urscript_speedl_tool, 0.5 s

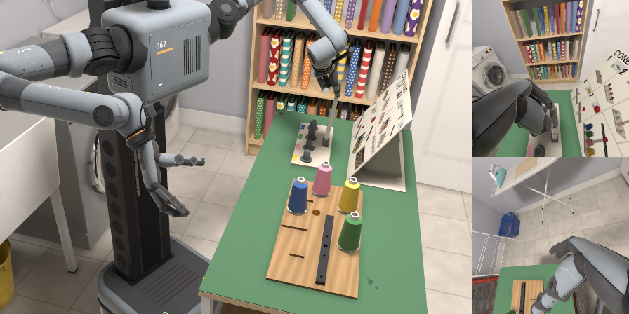R -73 623 840, 89 45 7, -27 64 -72, 96, tips 17 -13 122, 29 106 123, 6 107 125, -18 107 121. L 377 687 1502, 46 89 -6, 9 -11 -99, 0, tips 17 -35 123, 25 -58 124, 6 -45 63, -14 -43 56. Base. Camera 916, 2 54 84, 100 -4 0

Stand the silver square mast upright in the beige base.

speedl(in_tool([0.000, 0.000, 0.000, 0.00, 0.00, 0.00]), a=5) # right
rq_move(0) # right
set_thumb([0.000, 0.000, 0.000]) # right
set_index([0.000, 0.000, 0.000]) # right
set_middle([0.000, 0.000, 0.000]) # right
set_ring([0.000, 0.000, 0.000]) # right
speedl(in_tool([-0.018, -0.005, 0.011, 0.00, 0.00, 0.00]), a=5) # left
rq_move(255) # left
set_thumb([0.000, 0.000, 0.000]) # left
set_index([0.000, 0.000, 0.000]) # left
set_middle([0.000, 0.000, 0.000]) # left
set_ring([0.000, 0.000, 0.000]) # left
set_base([0.000, 0.000, 0.000])
